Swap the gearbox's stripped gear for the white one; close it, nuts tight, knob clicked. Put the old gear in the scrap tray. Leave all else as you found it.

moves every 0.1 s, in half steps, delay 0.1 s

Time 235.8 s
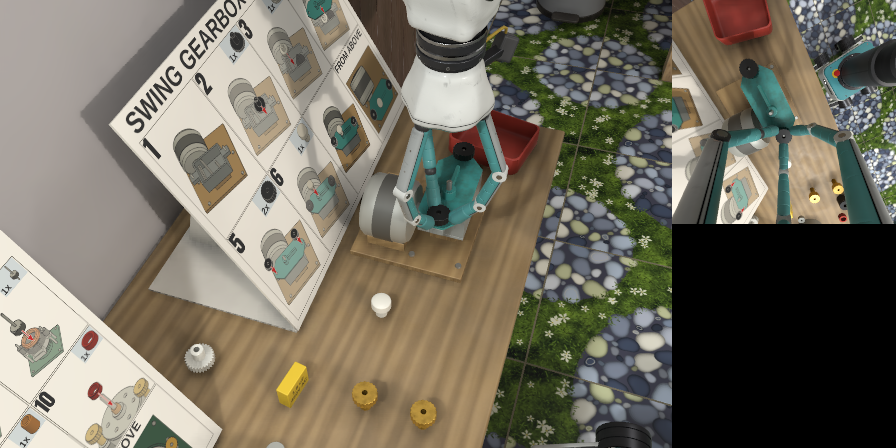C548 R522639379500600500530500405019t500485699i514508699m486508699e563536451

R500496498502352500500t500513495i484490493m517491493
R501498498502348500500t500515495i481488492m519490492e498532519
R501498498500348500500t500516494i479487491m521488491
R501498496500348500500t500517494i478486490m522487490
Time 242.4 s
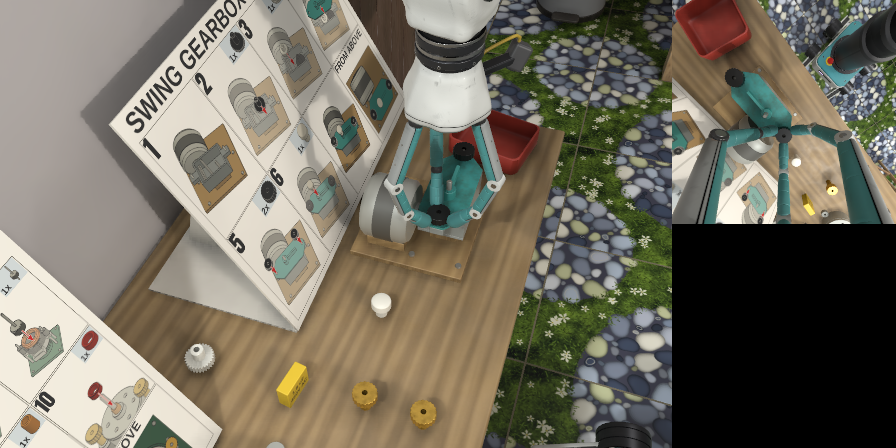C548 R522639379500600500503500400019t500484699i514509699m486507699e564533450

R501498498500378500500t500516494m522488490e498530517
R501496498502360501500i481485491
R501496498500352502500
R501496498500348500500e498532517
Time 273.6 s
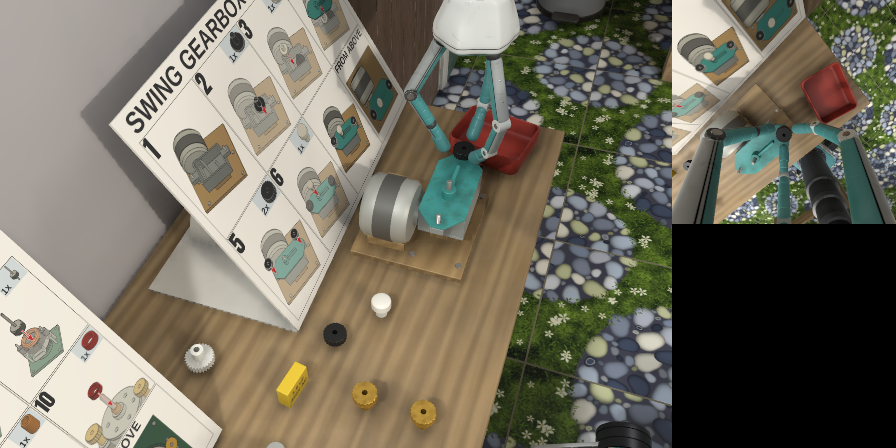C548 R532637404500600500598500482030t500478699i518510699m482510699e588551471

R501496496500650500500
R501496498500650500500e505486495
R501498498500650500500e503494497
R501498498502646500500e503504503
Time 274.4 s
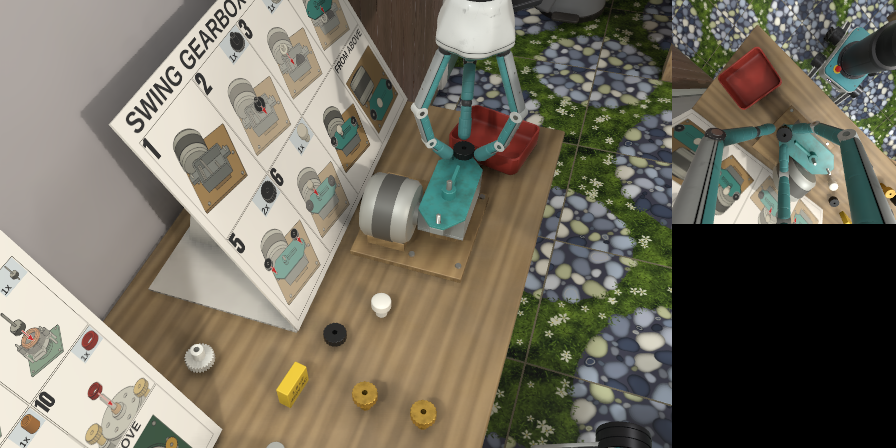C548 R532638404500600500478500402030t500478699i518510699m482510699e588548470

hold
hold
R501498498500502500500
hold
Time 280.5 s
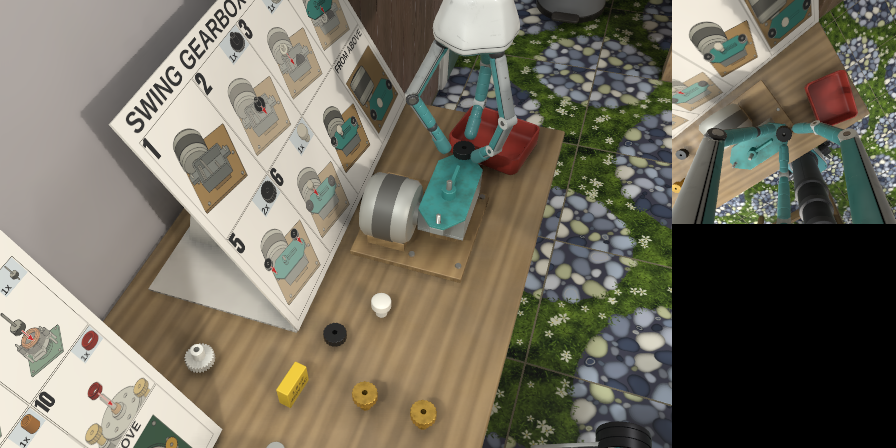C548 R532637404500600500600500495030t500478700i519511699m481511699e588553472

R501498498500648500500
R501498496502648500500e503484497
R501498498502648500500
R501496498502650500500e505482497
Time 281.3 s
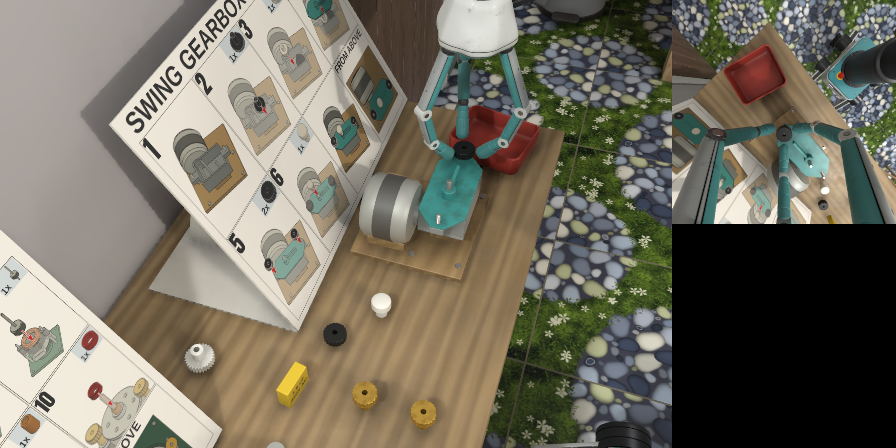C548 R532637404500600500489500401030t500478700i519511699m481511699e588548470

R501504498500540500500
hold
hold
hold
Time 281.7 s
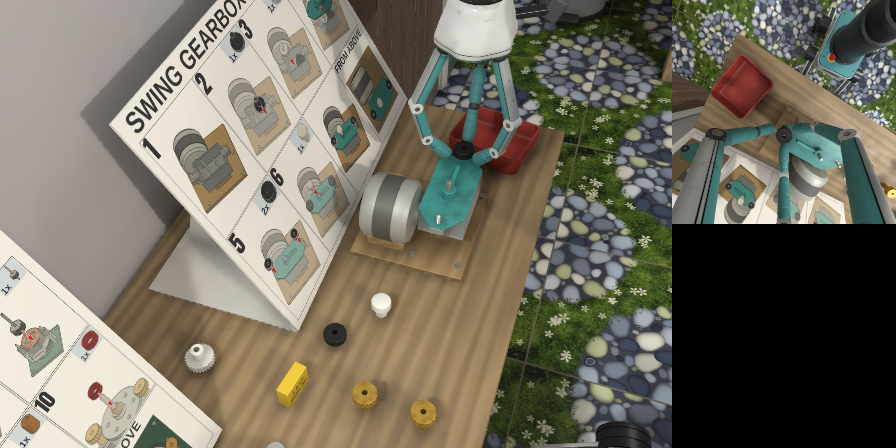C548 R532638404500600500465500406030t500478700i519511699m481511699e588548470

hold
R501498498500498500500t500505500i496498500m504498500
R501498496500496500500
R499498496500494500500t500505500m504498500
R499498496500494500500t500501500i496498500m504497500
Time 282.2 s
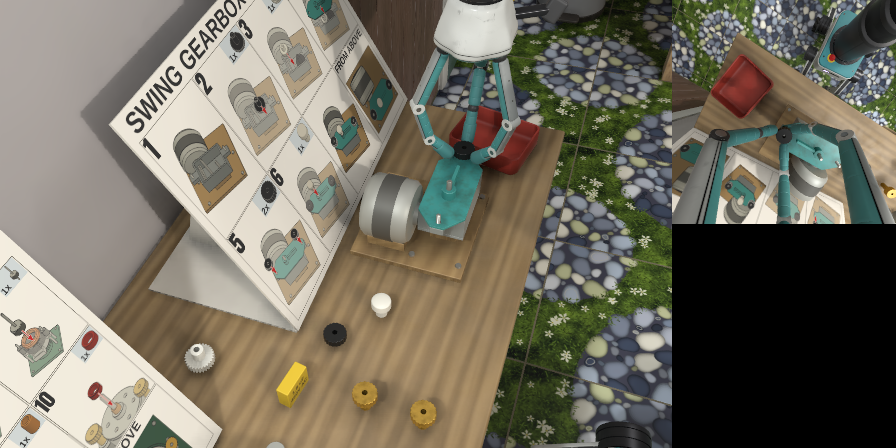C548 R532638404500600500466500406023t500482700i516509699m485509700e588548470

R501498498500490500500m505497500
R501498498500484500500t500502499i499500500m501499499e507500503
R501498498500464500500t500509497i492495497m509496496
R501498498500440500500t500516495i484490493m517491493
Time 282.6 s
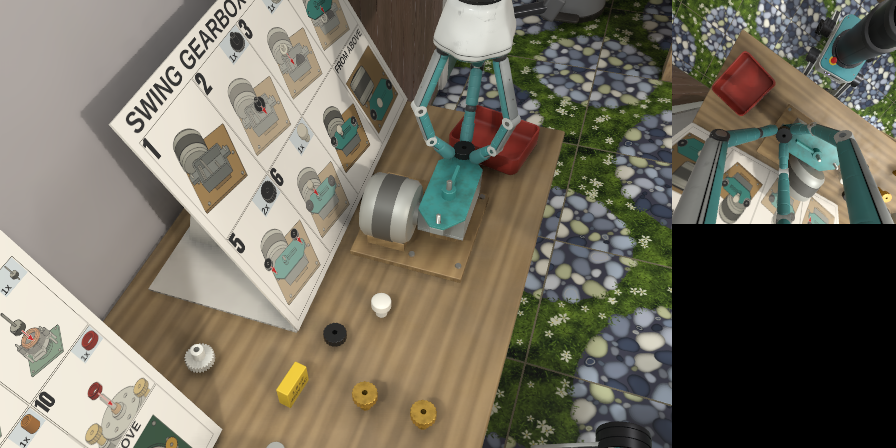C548 R532638404500600500472500404021t500483700i515509700m485508700e587548470

R501496498500408500500t500519493i478486490m524488490
R501496498500382500500e506514507
R503496497500366500500t500517494m523490491
R503496495500358500500i479485491
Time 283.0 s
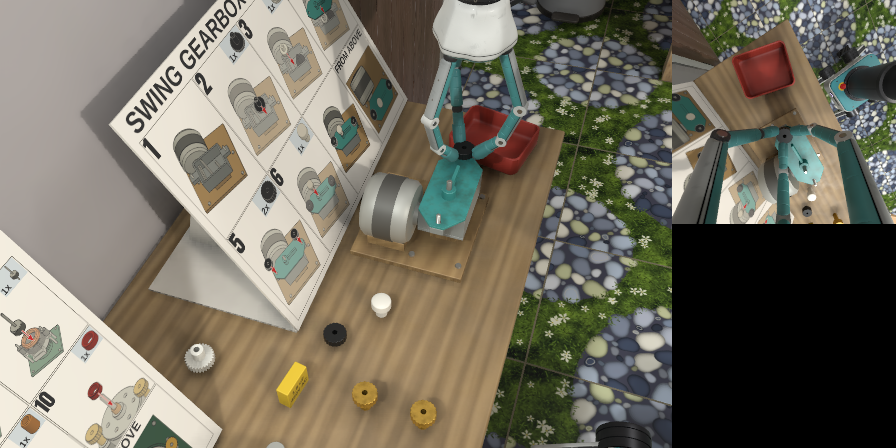C548 R531638404500600500524500403017t500485698i513509699m486506699e587550471

R503496497500356500500e506514507
R501496498500356500500
R501496498500356502500
R501496498500354502500i480484490m524491490
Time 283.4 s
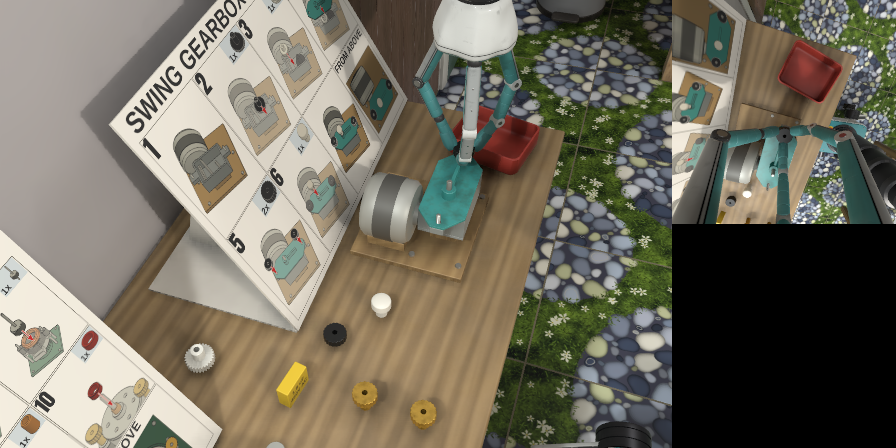C548 R531638404500600500587500450018t500485698i513509699m486506699e587551471

R501496498502354500500e504512507
R501496498502354500500
R501496498502354500500
R502496500500354500500e508512506
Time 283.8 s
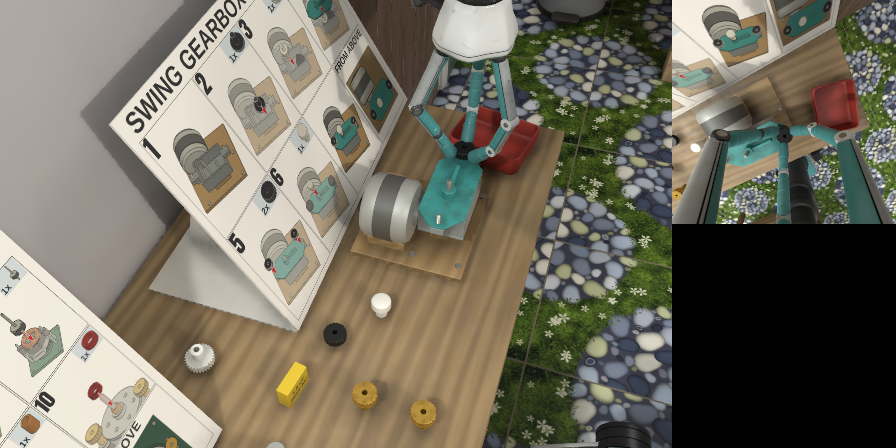C548 R532638404500600500595500530018t500485698i514509699m487507699e587554472

R502496500500354500500
R500496500500354500500
R500496500500356500500m524492490e505514505
R500496500500356500500
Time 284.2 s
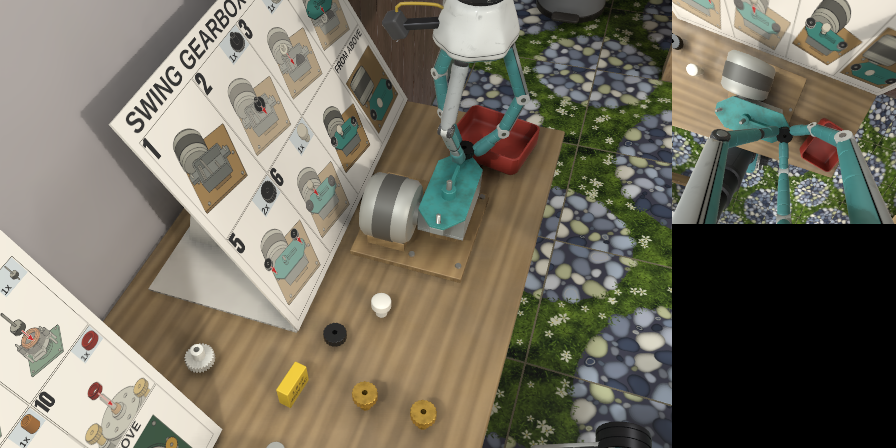C548 R532638404500600500542500591018t500485699i514508699m487507699e587556472

R500496498500354500500
R500496498500354500500e506514507
R500496498500354500500
R498496499500354500500e505510505
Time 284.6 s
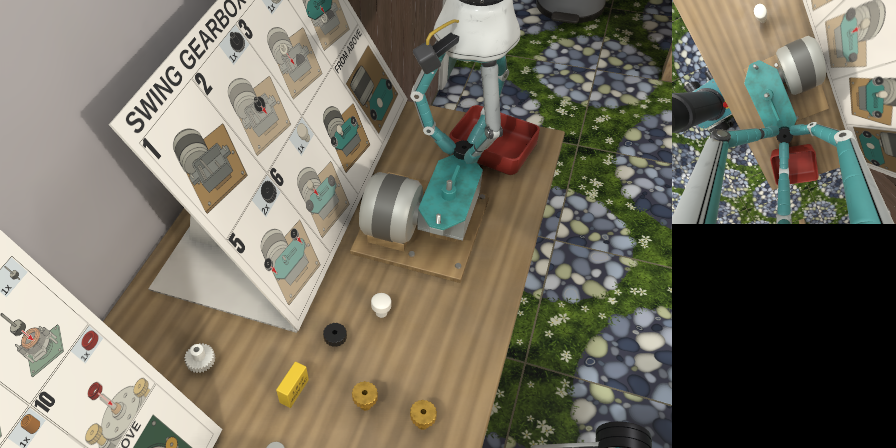C548 R532638404500600500463500593018t500485699i514508699m487507699e586558473

R498496499500354500500
R499496496500356500500e505506503
R499496496500356500500t500515495i477488490m521490492
R499496494500358500500
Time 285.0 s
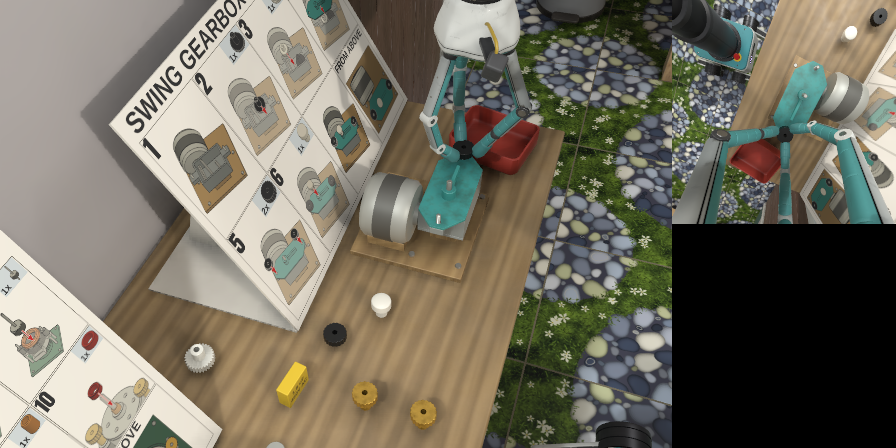C548 R532638404500600500407500536018t500485698i516507699m489509698e587559473

R499498494500370500500
R499496494500390500500e505508505
R501494496500428500500i475487489m521489491
R501488494500462500500
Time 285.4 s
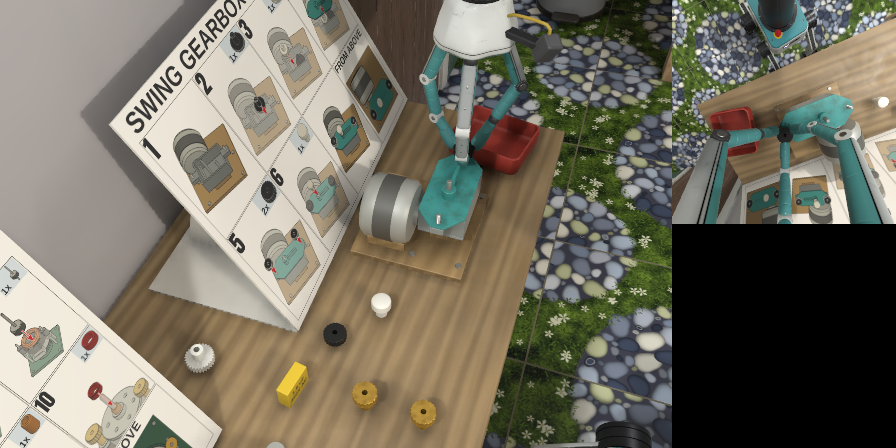C548 R532638404500600500406500467018t500485699i515508699m489508699e586561473

R501484496i476488490
R501478496
R501478496
R501480496
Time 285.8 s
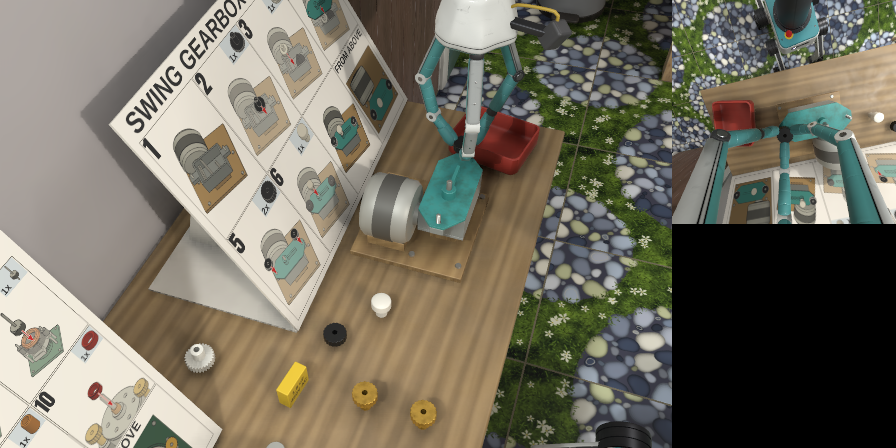C548 R532636404500600500410500457018t500486698i515508699m488508698e586560473

R501486498
hold
hold
hold
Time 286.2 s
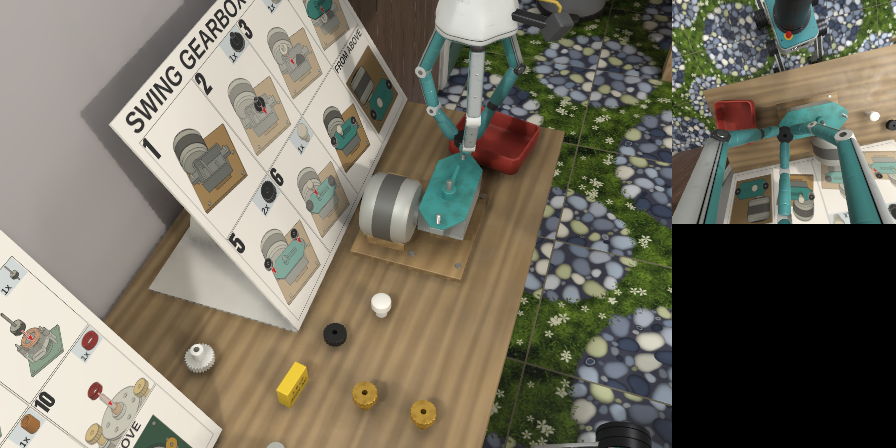C548 R532634404500600500410500457018t500486698i515508699m488508698e586559473

hold
R499490502500510500500
R494484508500520500500
R487488515500532500500
R484498520500540500500
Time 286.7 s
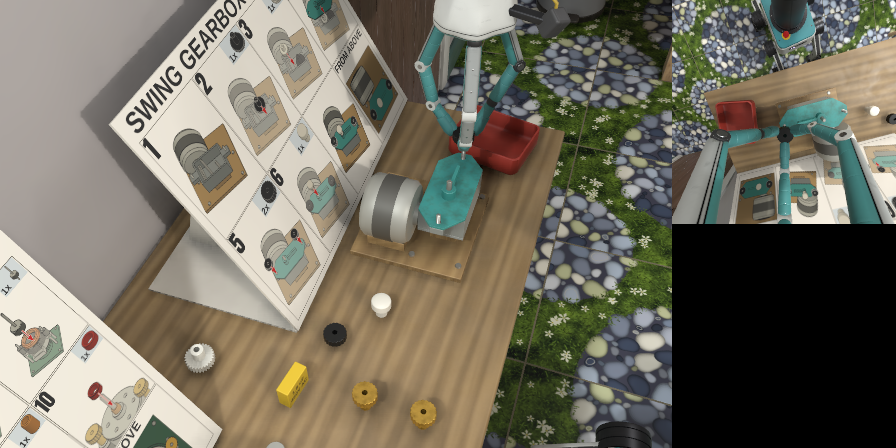C548 R531633405500600500407500463018t500486698i515508699m488508698e587559473

R481508523500546500500i475488489
R479514525500548500500e514506507
R479518525500548502500
R479520525500548502500
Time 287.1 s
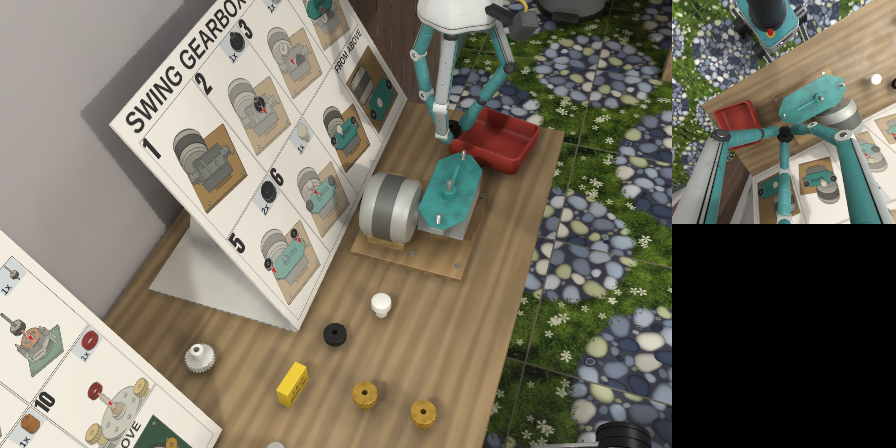C548 R528634409500600500401500488018t500486698i515509699m488508698e588560474

R482524527500548502500
R481524525500548500500
R481526525500548500500
R481526525502548500500
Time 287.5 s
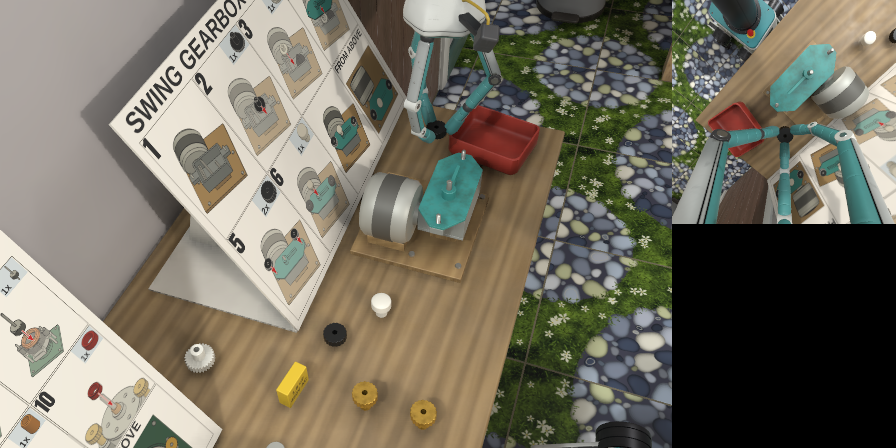C548 R524638414500600500401500515018t500486698i515509699m488508698e589561474

R481526525502548501500
R481526525500548502500e505508503
R481528523500548502500e502506501
R481528523500548502500
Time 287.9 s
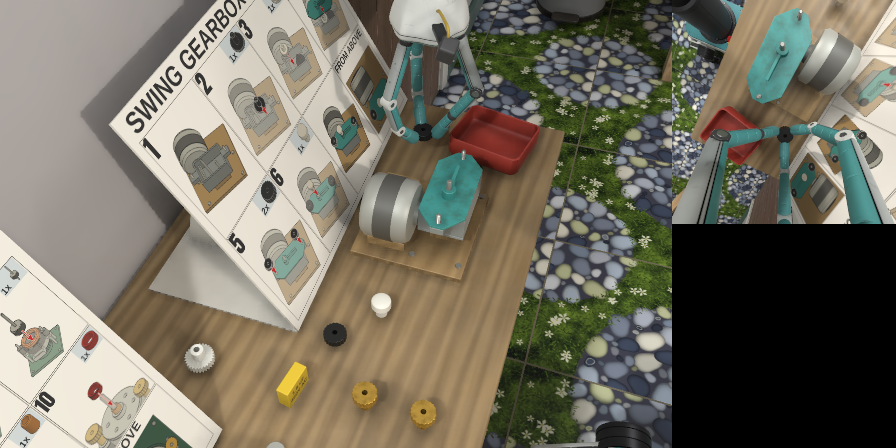C548 R521643418500600500409500541018t500486698i515509699m488508698e589563475

R483526523500546500500t501514496i475488489m521490492
R486522520500540500500
R491514512500528500500
hold
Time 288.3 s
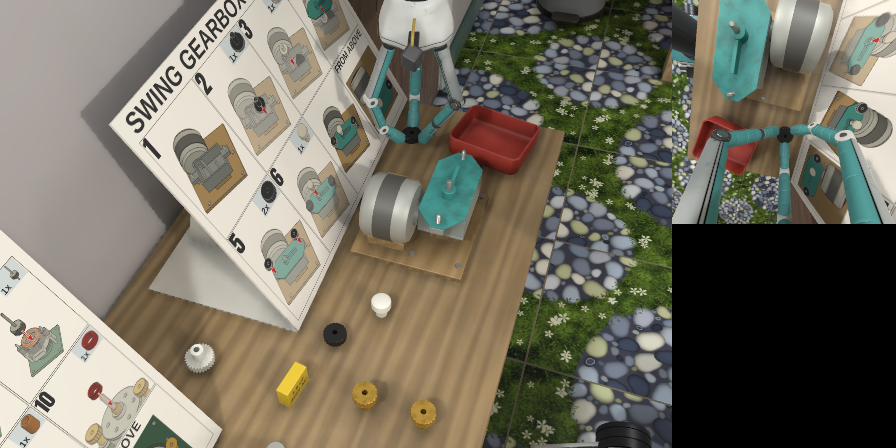C548 R518648422500600500422500563018t500486699i514509699m488508699e589564475

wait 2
R501498498
hold
R501510498
R501530498
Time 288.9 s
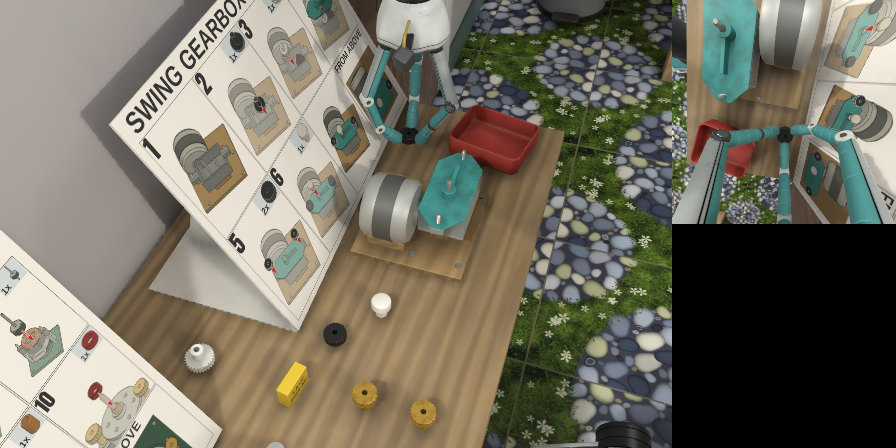C548 R517648423500600500425500566018t500486699i514509699m488508699e589564475

R501544498
R501546498
R501532498
R501518498
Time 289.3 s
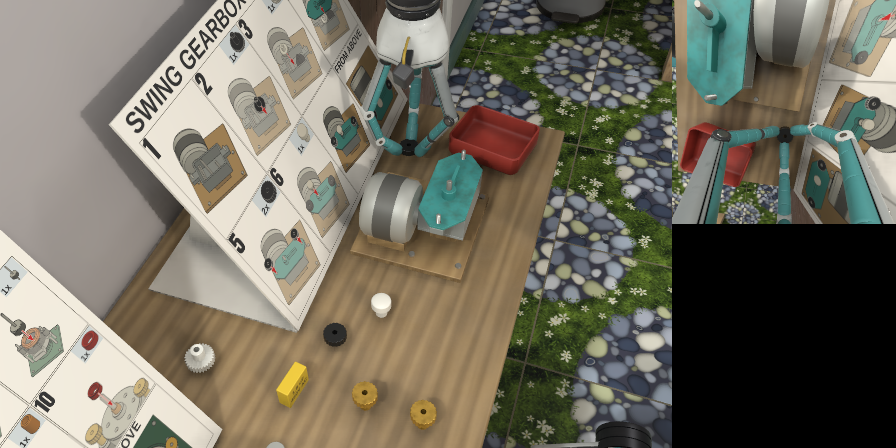C548 R517654423500600500425500566018t500486699i514509699m488508699e588566475

hold
Rt501513496i475486489
R501498498
hold
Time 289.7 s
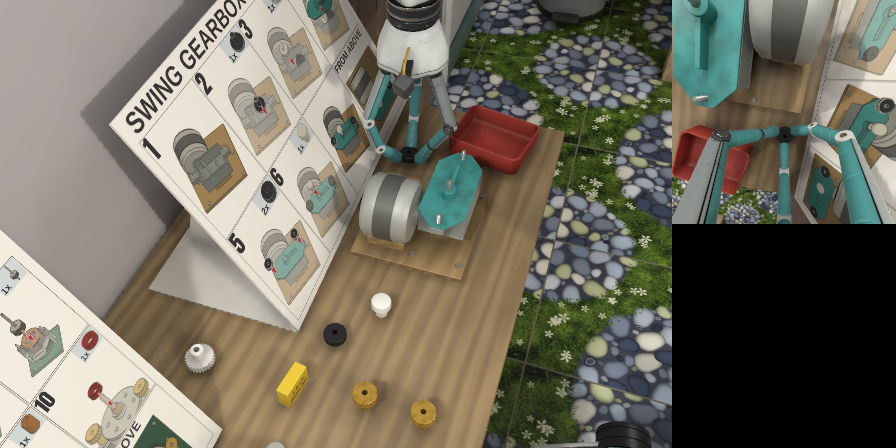C548 R517657423500600500425500566018t500486699i514509699m487508699e587567475

Rt501510497i481490492m517493494
R501498498500498500500t500503499i493496498m506498498
Rt500499500i501500500m499500500
R501498498500496500500t500499500i501501500m499501500
R501498498500494500500t500498500i501501500m499501500
R501498498500494500500t500498500i501501500m498501500
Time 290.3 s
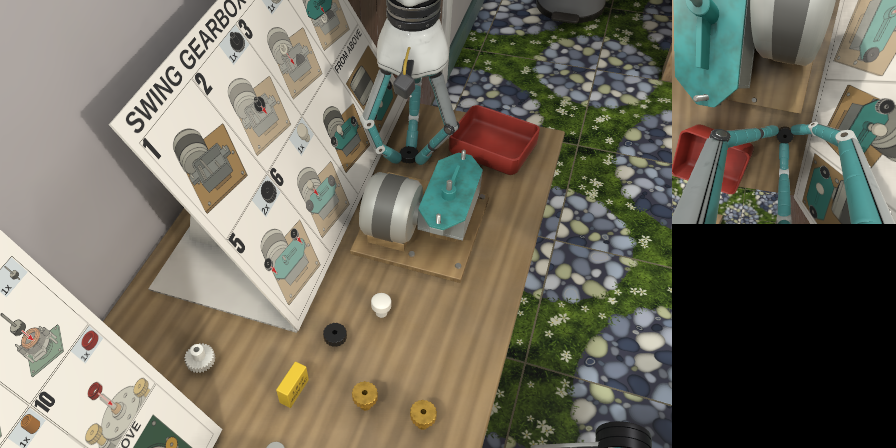C548 R517657423500600500424500565021t500484699i516510699m486509699e588567475

R501494498500494500500t500496500i503502500m497502500
R501478496500494500500
R502456491500492500500t500497500i502500500m497501500e504484499
R505432478500484500500m498501500e503472497
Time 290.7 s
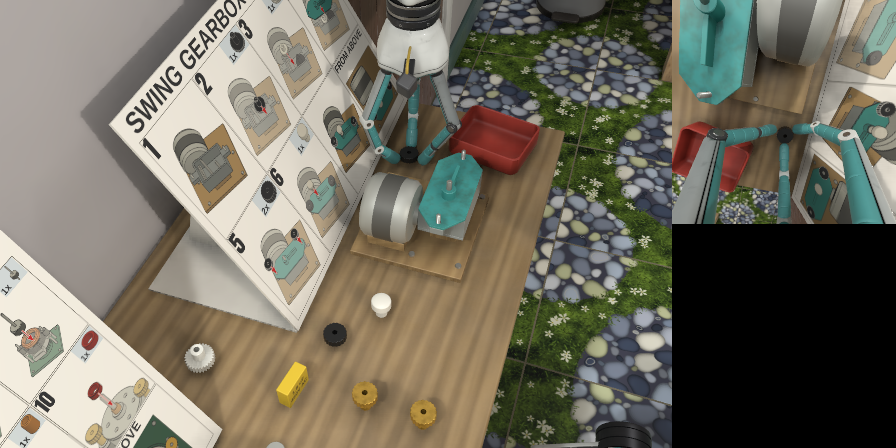C548 R518656423500600500422500562028t500480699i518512699m483510699e588567475

R510418463502472500500t500498500
R514410447500464500500
R518414438500458500500
R517418434500456500500
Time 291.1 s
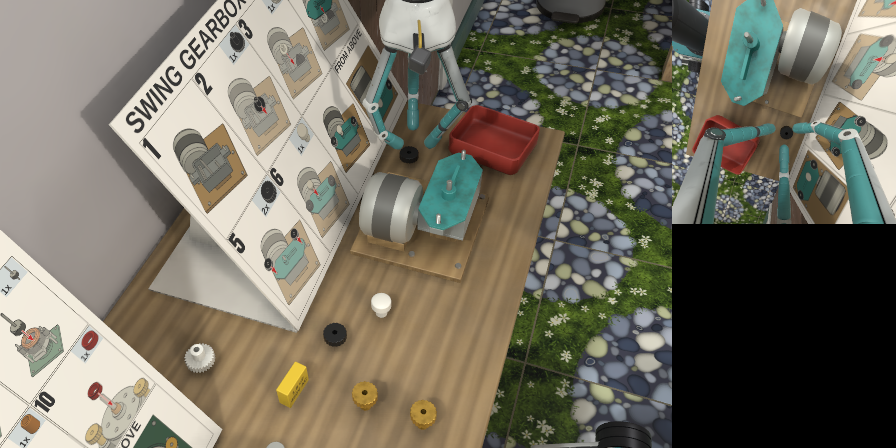C548 R519644418500600500414500552031t500478699i519511699m481511699e587562474

R518422430500454500500
R518428428502454500500
R519436424500454500500e467464475
R520448421500454498500
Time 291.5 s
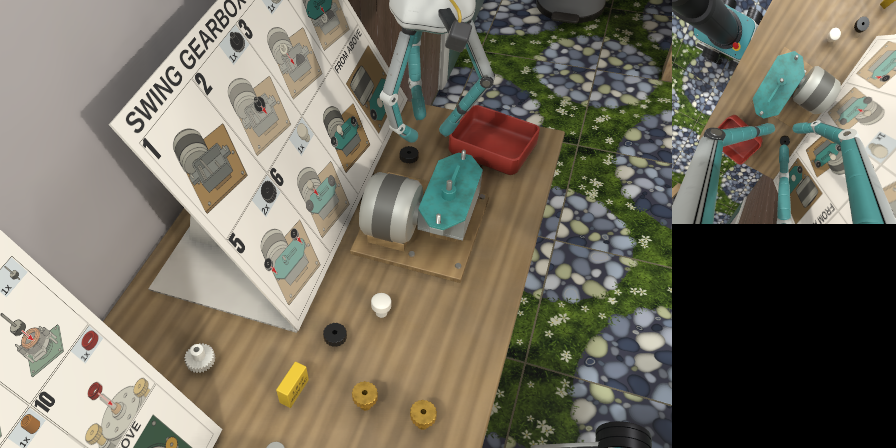C548 R521631407499600500404499528032t500477699i519511699m481511699e583557471

R520462419500454498500
R521494423500456500500
R519526432500458500500
R513558452500466500500
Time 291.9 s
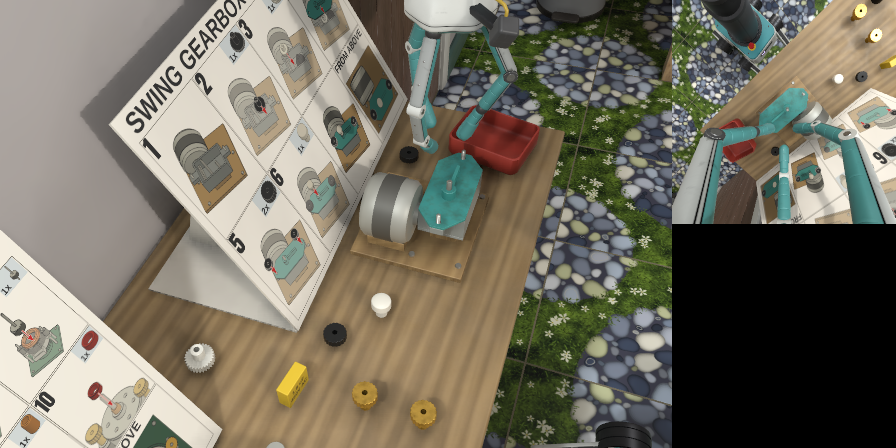C548 R524625395500600500400500503032t500477699i519511699m481511699e576552466

R508574471500474500500e476530495
R505570486e488528503
R504552493
R503530497
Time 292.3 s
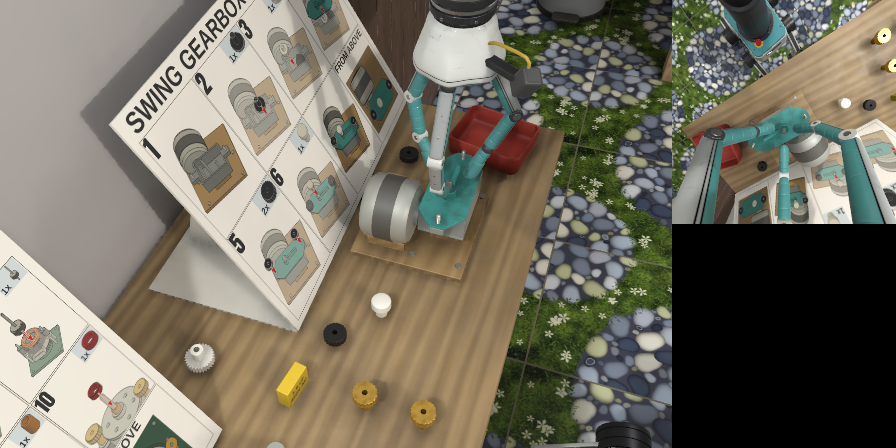C548 R525636389500600501401500486032t500477699i519511699m481511699e570555464

R501514498
hold
hold
hold
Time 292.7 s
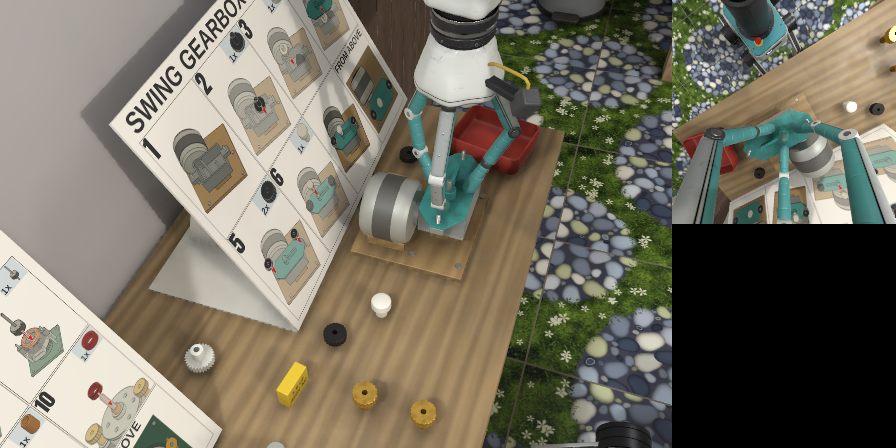C548 R526640389500600500401500485032t500477699i519511699m481511699e570557465

R501498498500498500500t500502500i498499500m502499500
R501498498500496500500t500504500i496498500m504498500
R501498498500494500500
R501498498500494500500t500504500i496498500m504498500
R501496498500494500500t500504500i497498500m504497500
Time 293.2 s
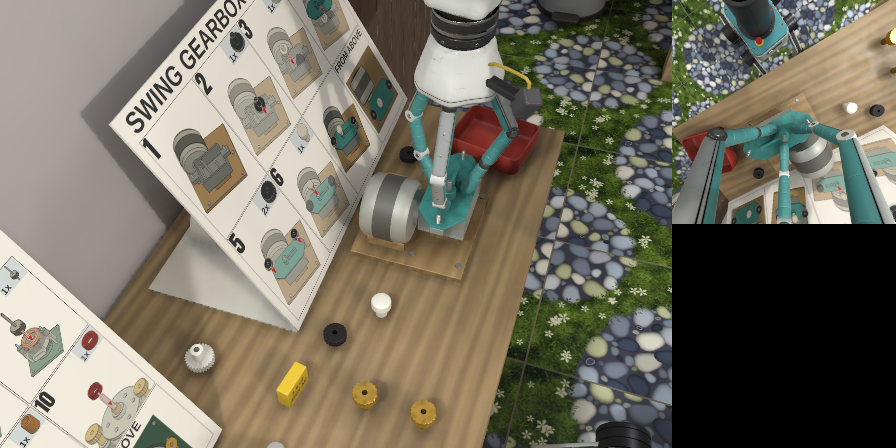C548 R526640389500600500401500484024t500481699i516509699m484510699e570557465

R501496498500494500500i497498500
R501498498500494500500t500504500i497498500m504497500
R501496498500494500500t500504500i497498500m504498500
R501484498500498500500i496498500m504498500
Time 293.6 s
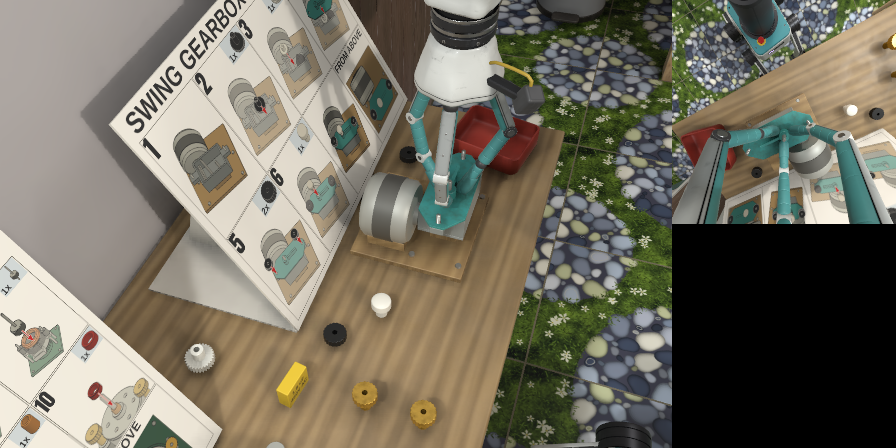C548 R526640389500600500402500480015t500485699i512507699m488507699e570557465

R501468498t500501500i499499500m502499500
R501446496500502500500t500504498i493496497m507496497
R501434494500504500500t500509497i488493495m513492494
R498438484t500511496i485492494m516491493
